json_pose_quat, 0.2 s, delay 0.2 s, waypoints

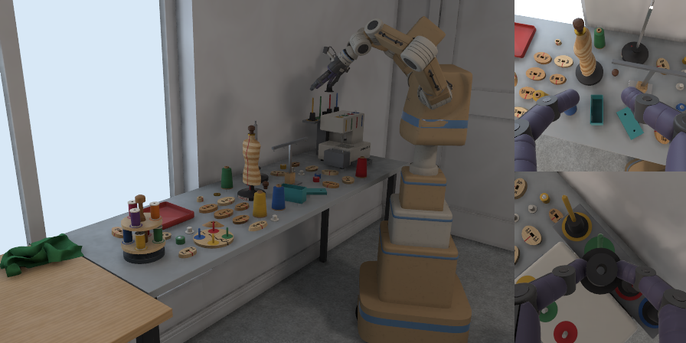R 466 -398 397, 51 15 -85, 27 -96 -1, 21, tips 0 -18 145, 0 19 146. L 488 321 480, 69 -18 -71, -26 -97 0, 37, tips 0 27 146, 0 -27 146. Base. Camera 344 2223 721, 19 -94 -30, -98 -19 0
{"right": {"position": [0.466, -0.398, 0.397], "rotation": [0.040, -0.952, -0.131, -0.273], "gripper": 0.021, "thumb": [0.000, -0.018, 0.145], "index": [0.000, 0.019, 0.146]}, "left": {"position": [0.488, 0.321, 0.480], "rotation": [0.050, 0.916, -0.119, 0.381], "gripper": 0.037, "thumb": [0.000, 0.027, 0.146], "index": [0.000, -0.027, 0.146]}, "base": [0.000, 0.000, 0.000]}

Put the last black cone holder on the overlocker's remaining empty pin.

{"right": {"position": [0.504, -0.386, 0.389], "gripper": 0.006, "thumb": [0.000, 0.007, 0.134], "index": [0.000, -0.019, 0.125]}, "left": {"gripper": 0.038}}
